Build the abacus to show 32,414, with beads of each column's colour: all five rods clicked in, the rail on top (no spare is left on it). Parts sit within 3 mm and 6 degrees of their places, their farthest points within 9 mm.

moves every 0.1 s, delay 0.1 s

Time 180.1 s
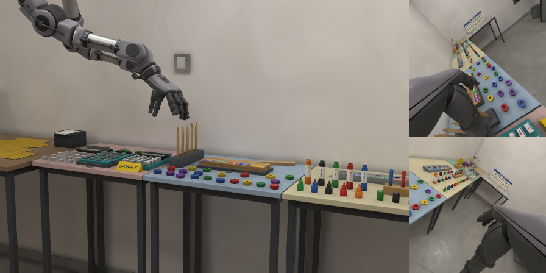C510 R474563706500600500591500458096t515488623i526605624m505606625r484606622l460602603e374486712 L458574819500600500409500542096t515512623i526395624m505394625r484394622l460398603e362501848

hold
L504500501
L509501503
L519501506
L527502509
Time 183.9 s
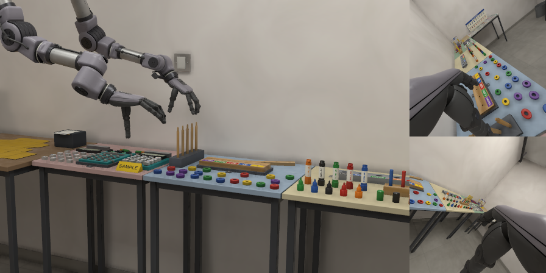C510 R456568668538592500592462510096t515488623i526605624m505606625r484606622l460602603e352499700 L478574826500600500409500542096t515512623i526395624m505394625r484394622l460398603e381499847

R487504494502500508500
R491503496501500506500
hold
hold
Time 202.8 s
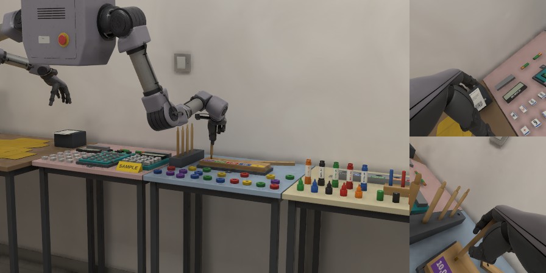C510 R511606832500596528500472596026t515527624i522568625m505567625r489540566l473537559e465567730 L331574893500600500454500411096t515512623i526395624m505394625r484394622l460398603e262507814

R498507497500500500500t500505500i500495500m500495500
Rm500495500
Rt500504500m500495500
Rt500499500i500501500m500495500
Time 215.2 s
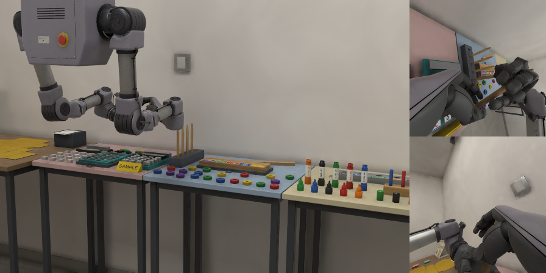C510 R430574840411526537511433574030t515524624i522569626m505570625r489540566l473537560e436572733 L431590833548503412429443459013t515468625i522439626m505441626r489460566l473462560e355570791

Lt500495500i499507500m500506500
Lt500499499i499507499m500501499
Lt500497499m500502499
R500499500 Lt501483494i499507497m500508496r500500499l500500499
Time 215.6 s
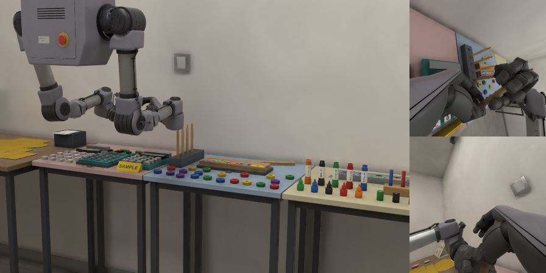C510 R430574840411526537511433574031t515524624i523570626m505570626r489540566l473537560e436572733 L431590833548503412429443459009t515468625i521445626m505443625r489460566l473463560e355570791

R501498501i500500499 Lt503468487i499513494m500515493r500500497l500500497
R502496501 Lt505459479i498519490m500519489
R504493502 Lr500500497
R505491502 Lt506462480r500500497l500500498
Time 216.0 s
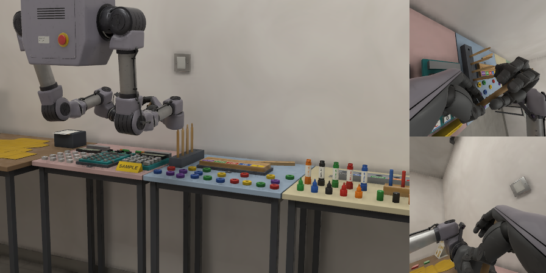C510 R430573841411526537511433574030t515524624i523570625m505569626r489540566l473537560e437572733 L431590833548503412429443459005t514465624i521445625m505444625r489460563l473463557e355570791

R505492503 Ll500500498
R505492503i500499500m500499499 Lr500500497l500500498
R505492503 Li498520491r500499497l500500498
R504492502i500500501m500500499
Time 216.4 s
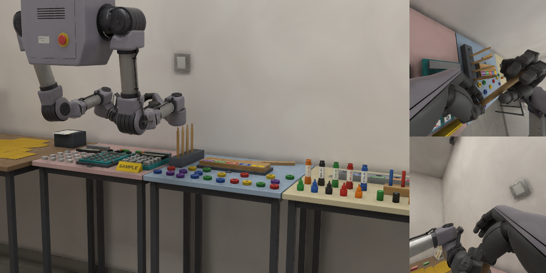C510 R433569842411526537511433574030t515524624i522569625m505569625r489540566l473537560e439572734 L431590833548503412429443459005t514465624i521444625m505444625r489460559l473462555e355570791

R504493502m500501500 Lr500499497l500499498
R503495502m500501501
hold
Li498521490r500499499l500499498
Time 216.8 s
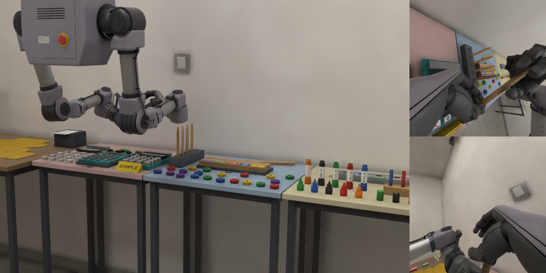C510 R434567842411526537511433574031t515524624i523570626m505570626r489540566l473537560e440572735 L431590833548503412429443459005t514464624i521444626m505444625r488458556l473461552e355570791

hold
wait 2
R504493502499498498500
R508487504497497495500t500502500i500498500m500498500
R514480507495494490500t500503499i500497499m500498499
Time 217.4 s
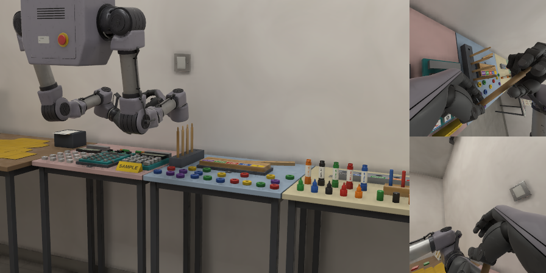C510 R435566843411528535509434575031t515524624i523570626m505570626r489540566l473537560e440572736 L431590833548503412429443459005t514464624i521444626m505444625r488458556l472461551e355570791

R517480507493492487500t501508499i500495499m500496499r500501498l500501498
R517483505493491485500t501500500i500499500m500499500r500500501l500501500
R516489503492491485500t500503500i500498500m500498500r500501500l500500499
R514493500492491484500t500497501i500502501m500501501r500500501l500500501
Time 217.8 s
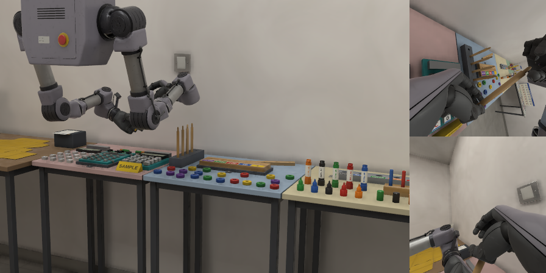C510 R442559844416550520485444581023t515528624i522566625m505567625r489540566l473538559e451569747 L431590833548503412429443459005t514464624i521444626m505444625r488458556l472461551e355570791

R513496499493491485500i500501500m500501500 Lt507463481m500520488r500499500l500499500
R512498498493490485500l500500501
R511500499492490485500
R510499499493492486500
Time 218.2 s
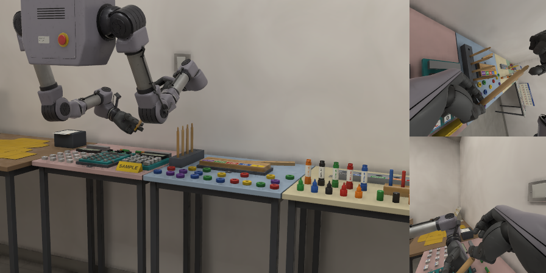C510 R447558843426567505466456583026t515527625i522567625m505567625r489540566l473538560e455565754 L431590833548503412429443459005t516465624i521444626m505445625r488457556l472460551e355570791

R508499499495494489500
R504500499497496494500
hold
R500500500
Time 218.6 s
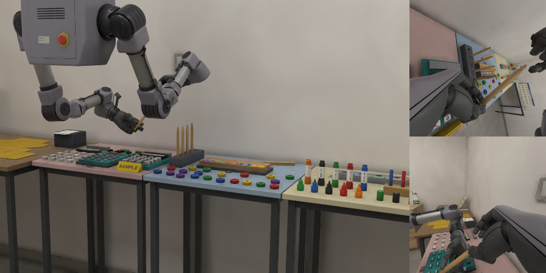C510 R450559843435576494454467582026t515526625i522567625m505568625r489540566l473538560e457562762 L431590833548503412429443459005t516465624i521444626m505445625r488457556l472460551e355570791

hold
hold
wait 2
R502505500498500502500t500501500i500499500m500499500
R502511500497500504500
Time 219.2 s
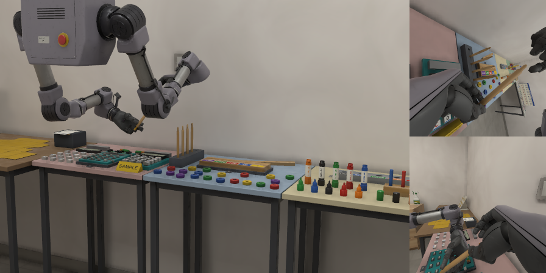C510 R451559843434575494455467583026t515527625i522567625m505567625r489540566l473538560e457562762 L431590833548503412429443459005t516465624i521444626m505445625r488457556l472460551e355570791

R499516499497500505500
R494519496498500504500
R488523493
R483526490499500501500t500502500i500498500m500499500
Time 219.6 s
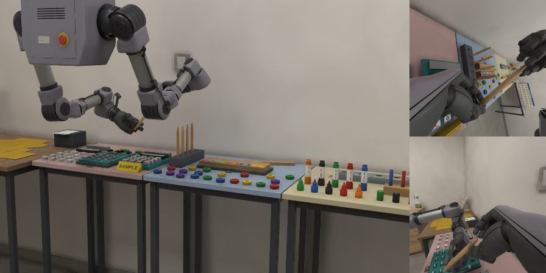C510 R448567841430571491456467584024t515527625i522566625m505567625r489540566l473538560e455563759 L431590833548503412429443459005t516465624i521444626m505445625r488457556l472460551e355570791

R481526489t500505500i500495500m500495500
R482524490t500505500
R487519492t500505500i500495500m500495500
R492512495t500505500i500495500m500495500 Lt504463481m500518489
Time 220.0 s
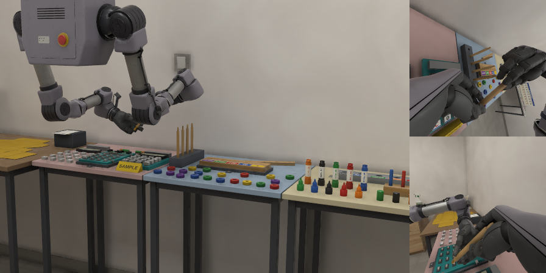C510 R442576837430571491456467584015t515532625i522562625m505562625r489540566l473538560e449566755 L431590833548503412429443459005t516465624i521444626m505445625r488457556l472460551e355570791

R496506497t500505500i500495500m500495500
Rt500501500i499495500m500495500
Ri500500499m500495500 L500500500
Rt500499499i500501499m500495500
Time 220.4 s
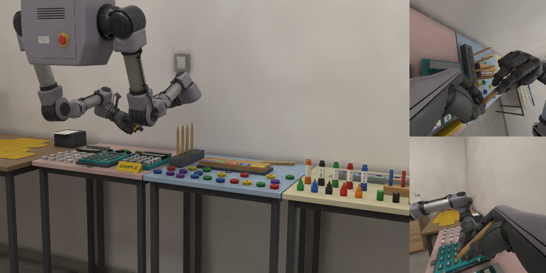C510 R440578836430571491456467584008t515534625i521558626m505556625r489540566l473538560e446567753 L431590833548503412429443459005t516465624i521444626m505445625r488457556l472460551e355570791

Rm500495500 Lt503471488i499517493m500514493
Rt500505499i500497500m500500499 Lt501490497i500506498m500505498
Rt501510498i499494499m500499498r500500498l500500498 Lt500501500i500499500m500499500
Rt501510498m500499498r500500497
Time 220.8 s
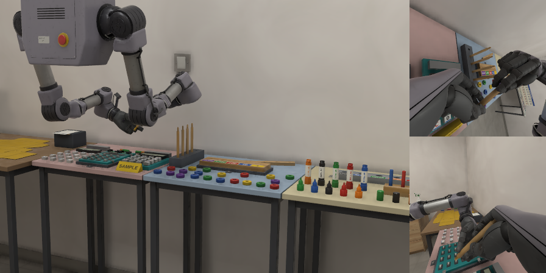C510 R440578836430571491456467584005t515535624i521558625m505553625r489540565l473538559e446567753 L431590833548503412429443459008t516466625i521443626m505445625r488457556l472460551e355570791

Rl500500497 Li500499500
Rr500500497 Lt500500499i500499500m500499500
Rr500500497l500500498 Lt500502500i500497500m500497500
Ri500494498l500500498 Lt500505499i501493499m500492499r500501503l500501502
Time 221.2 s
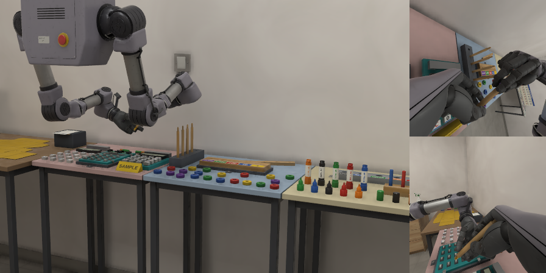C510 R440578836430571491456467584004t515536624i521558625m505553624r489540561l473538556e446567753 L431590833548503412429443459011t516468624i521441626m505443625r488457556l472460551e355570791

Rt501509497m500498499r500500497l500500498 Lt499509500i501491499m500490500r500502506l501502505
Rl500500498 Lt499510500i501490499m500489500r500503507l501503506
Rr500501497l500501498 Lt499510500i501489500m500489500r500502506l500501505
Ri499493498l500501498 Lt500510500i501489500m500489500r500501504l500500504
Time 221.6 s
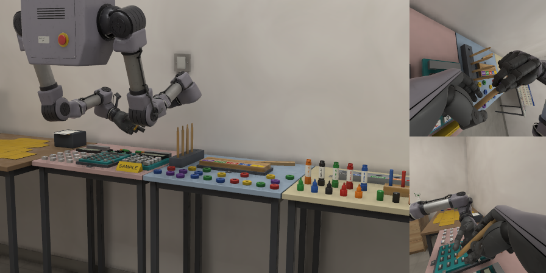C510 R440578836430571491456467584004t515536624i521558625m505553624r489540559l473538554e446567753 L431590833548503412429443459030t515477624i522432625m505432625r489459562l473463556e355570791

Rt502509497r500501498l500501498 Lt500507500m500492500r500500503
Rr500501499l500501498
Rt502510497r500501499
Rr500501499l500501499
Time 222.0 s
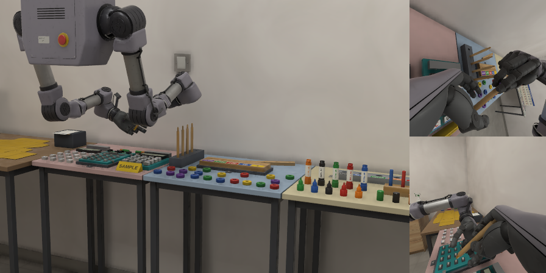C510 R440578836430571491456467584004t515536624i521558626m505553624r488542556l472540551e446567753 L431590833548503412429443459048t515485624i523422625m505422625r489460566l473462559e355570791

Ri499492497
hold
L500500501
Rt502511496 L497500506
L493499513
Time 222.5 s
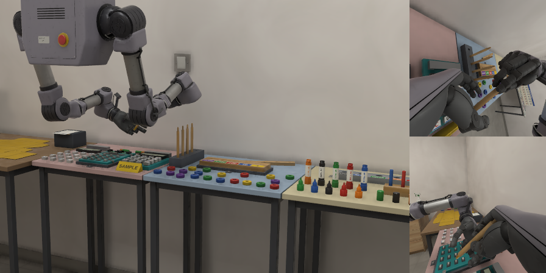C510 R440578836430571491456467584004t515536624i521557625m505553624r488543556l472540551e446567753 L431590834548503412429443459048t515485624i523422625m505422625r489460566l473462559e354570792

L488499520
R501500500 L484499525501500501500
R505501496500501498500 L477496529505500502500
R513503491501503496500 L471494531509500505500
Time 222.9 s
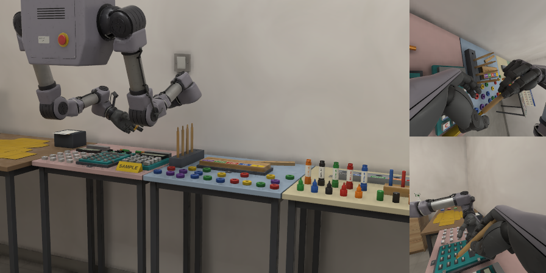C510 R441578836430571491456467584003t515536624i521557625m505553624r488543556l472540551e446567753 L425589842548505412429443459048t515485624i523422625m505422625r489460566l473462559e351569798

R524505482501506494500 L464492532513500507500
R535507474501508491500 L460490533516500508500
R542509469501510490500 L459489533517500509500
R544509469501510489500 L460490531517500509500
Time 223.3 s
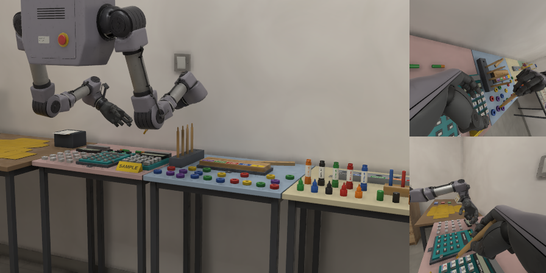C510 R455581826439579500463471588003t515536624i521557625m505553624r488543556l472540551e456569738 L408586858546530416436446445048t515485624i523422625m505422625r489460566l473462559e338566809

R545509471501511488500 L460491529516500509500
R546509475502512487500t502511497i499491497m500499500 L459491528516501509500
R545509482502513486500 L459491526517501509500
R543507488502513486500 L460490523517501509500
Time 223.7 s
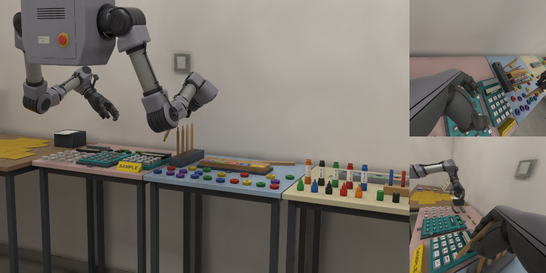C510 R474585817455589511473475593004t515536624i521557626m505553624r488543556l472540551e469566719 L391583870540555427442453433048t515485624i523422625m505422625r489460566l473462559e326563815

R539506495502513486500 L460491520517500509500
R539506498501514485500 L460491518517500509500
R537506502501514485500 L460492516516500509500
R537506505502513485500 L461492515516500509500
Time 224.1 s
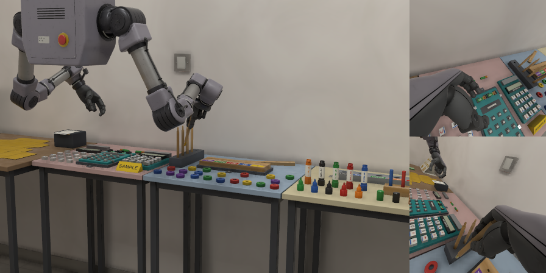C510 R492588816477595519487477596004t515536624i521557626m505553624r488543556l472540551e473564712 L374580878531576443448463423048t515485624i523422625m505422625r489460566l473462559e312559816

R536509512502513486500 L460493513517500509500
R534513519501512488500 L461493511517500509500
R528516526501509491500 L460493511516501509500
R521516531500505494500 L461493511516501509500
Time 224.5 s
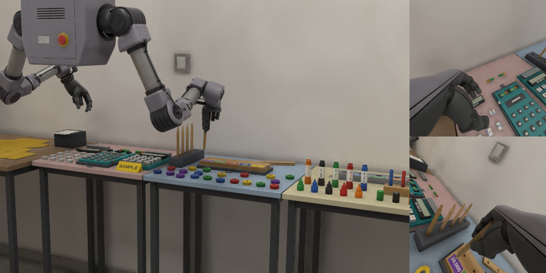C510 R505592821495597523497477597004t515536624i521557626m505553624r488543556l472540551e470565716 L359578884522589461452475416048t515485624i523422625m505422625r489460566l473462559e299554815

R513514528500502497500 L461494510517500509500
R506510520 L461494510517500509500
R502506510 L460494510517500509500
L462494510516500509500
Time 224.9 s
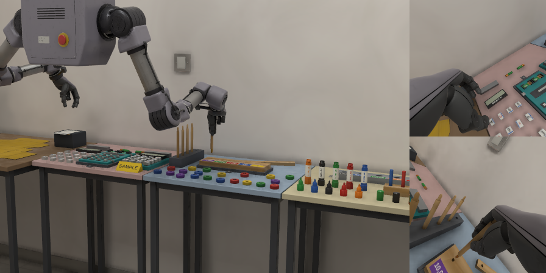C510 R511597831499597524499476597004t515536624i521557626m505553624r488543556l472540551e467567730 L342576889509598483453489412048t515485624i523422625m505422625r489460566l473462559e279540811

L470495507513500507500
L482497504508500504500
L492499502504501501500
hold
